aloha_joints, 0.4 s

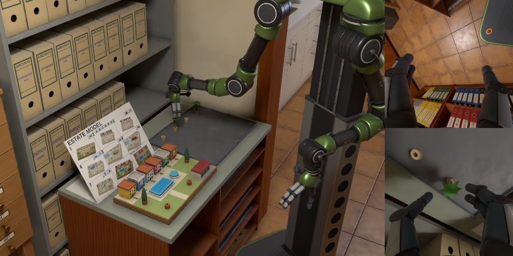R joints 61 14 70 -32 -58 -124, 283 -692 881, 0 1 -100, 28 96 1, 62, tips 0 -40 146, 12 39 146, -12 38 146. L joints -3 -41 125 0 -99 3, 235 215 923, 43 0 -90, -90 1 -43, 126, tips 0 75 145, 12 -74 147, -12 -74 147. Torso joints 792. Base. Camera 1261 1211 2095, -42 -74 -52, -87 49 0
[-0.048, -0.708, 2.184, 0.007, -1.726, 0.044, 1.00, 0.000, 0.075, 0.145, 0.012, -0.074, 0.147, -0.012, -0.074, 0.147, 1.068, 0.238, 1.228, -0.562, -1.017, -2.166, 0.49, 0.000, -0.040, 0.146, 0.012, 0.039, 0.146, -0.012, 0.038, 0.146, 0.792, 0.000, 0.000, 0.000]

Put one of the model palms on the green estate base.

[-0.050, -0.708, 2.184, 0.007, -1.726, 0.046, 1.00, 0.000, 0.075, 0.145, 0.012, -0.074, 0.147, -0.012, -0.074, 0.147, 1.063, 0.262, 1.099, -0.611, -0.923, -2.083, 0.49, 0.000, -0.040, 0.145, 0.012, 0.039, 0.146, -0.012, 0.039, 0.146, 0.792, 0.000, 0.000, 0.000]
